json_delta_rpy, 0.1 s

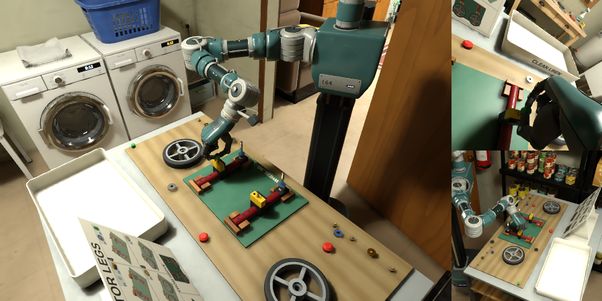R 473 -258 100, 0 0 -100, 76 -65 0, 4, tips 19 33 106, 19 59 108, 7 45 63, -10 43 56, -22 42 51. Base. Camera 1060 118 703, -67 -39 -64, -47 88 -5

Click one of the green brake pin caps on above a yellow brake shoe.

{"arm": {"position": {"x": -1.1, "y": 0.0, "z": -1.4}, "grip": 0.00}}
